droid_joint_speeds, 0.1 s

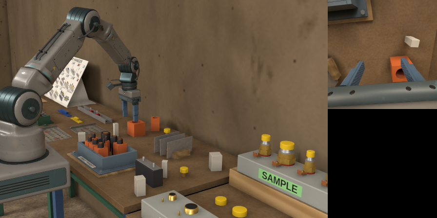R joints -22 46 7 84 -8 50 31, 597 264 108, 3 0 -100, -1 100 -1, 78. Torso joints 575. Base. Camera -293 -1347 629, 53 81 -26, 84 -55 1

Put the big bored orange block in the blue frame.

[-0.10, 0.64, 0.01, -1.18, 0.03, 0.58, -0.02, 0.29, 0.000, 0.000, 0.000, 0.00]
